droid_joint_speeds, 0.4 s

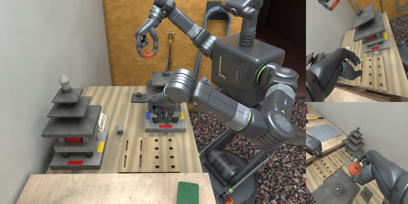R joints 144 43 -100 105 101 -72 75, 477 -105 342, 2 35 -94, 100 -7 0, 27, tips 15 19 124, 15 77 125, 7 45 63, -10 43 56, -22 42 51. L joints 94 36 -59 76 108 -92 -44, 535 149 196, 0 0 -100, -1 100 0, 20, tips 15 -29 125, 23 -64 125, 7 -64 125, -10 -40 66, -21 -39 59. Torso joints 215. Base. Camera 857 695 700, -37 -74 -56, -89 45 0

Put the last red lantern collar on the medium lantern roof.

[0.16, -0.04, 0.10, 0.41, 0.06, -0.06, 0.48, 0.87, 0.000, 0.000, 0.000, 0.000, 0.000, 0.000, 0.000, 0.000, 0.000, 0.000, 0.000, 0.000, 0.000, 0.000, 0.000, 0.00, 0.00, 0.00, -0.01, 0.00, 0.00, -0.01, 0.79, 0.000, 0.000, 0.000, 0.000, 0.000, 0.000, 0.000, 0.000, 0.000, 0.000, 0.000, 0.000, 0.000, 0.000, 0.000, 0.000, 0.000, 0.000, 0.000]
